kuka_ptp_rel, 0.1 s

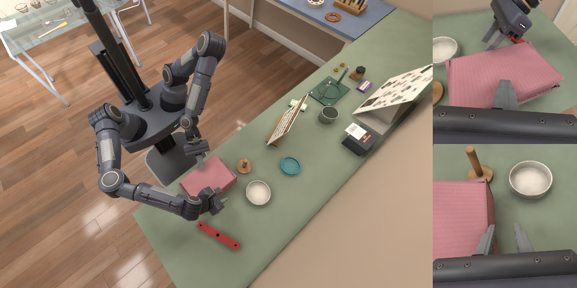R joints 18 82 64 52 -51 65 117, 654 -16 89, 4 62 -79, 100 -7 0, 32. L joints -4 42 24 122 42 -34 117, 498 -3 140, 67 -32 -67, -44 -90 0, 0. Torso joints 569. Base. Camera 835 -146 1028, -38 27 -88, 66 75 -5

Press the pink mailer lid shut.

R: PTP_REL {A1 0.08, A2 -0.10, A3 0.00, A4 0.21, A5 0.01, A6 -0.04, A7 0.09}
L: PTP_REL {A1 0.58, A2 1.75, A3 0.21, A4 0.30, A5 -1.92, A6 -1.63, A7 1.12}
L: GRIP(2.4)
